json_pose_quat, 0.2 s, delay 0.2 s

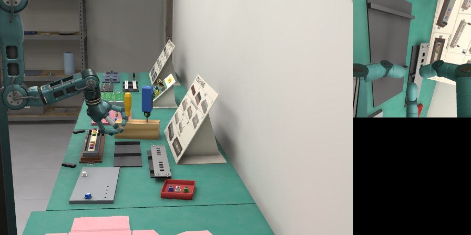R 376 218 99, 61 36 -70, 77 -8 63, 27, tips 0 -22 137, 19 11 137, -19 11 137. Base. Camera 1130 -1434 638, -30 92 -26, 95 31 1
{"arm": {"position": [0.376, 0.218, 0.099], "rotation": [0.108, 0.634, 0.671, 0.369], "gripper": 0.027, "thumb": [0.000, -0.022, 0.137], "index": [0.019, 0.011, 0.137], "middle": [-0.019, 0.011, 0.137]}, "base": [0.000, 0.000, 0.000]}

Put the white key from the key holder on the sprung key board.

{"arm": {"position": [0.399, 0.183, 0.103], "rotation": [0.214, 0.392, 0.827, 0.341], "thumb": [0.000, -0.021, 0.137]}}
